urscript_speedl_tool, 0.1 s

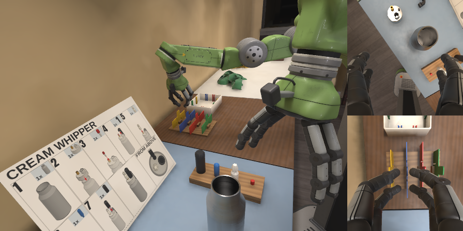R 4 368 870, 17 94 30, 88 -1 -47, 16, tips 18 -16 146, 18 16 147, -18 16 147, -18 -16 147. L 155 247 274, -23 97 -12, -45 0 89, 126, tips 18 74 147, 18 -74 147, -18 -74 147, -18 74 147. Base. Camera 506, -5 45 89, 99 11 0

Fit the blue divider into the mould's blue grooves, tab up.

speedl(in_tool([-0.054, 0.011, 0.106, 0.00, 0.00, 0.00]), a=5) # right
rq_move(223) # right
set_thumb([0.000, 0.000, 0.000]) # right
set_index([0.000, 0.000, 0.000]) # right
set_middle([0.000, 0.000, 0.000]) # right
set_ring([0.000, 0.000, 0.000]) # right
speedl(in_tool([0.000, 0.000, 0.000, 0.00, 0.00, 0.00]), a=5) # left
rq_move(0) # left
set_thumb([0.000, 0.000, 0.000]) # left
set_index([0.000, 0.000, 0.000]) # left
set_middle([0.000, 0.000, 0.000]) # left
set_ring([0.000, 0.000, 0.000]) # left
set_base([0.000, 0.000, 0.00])
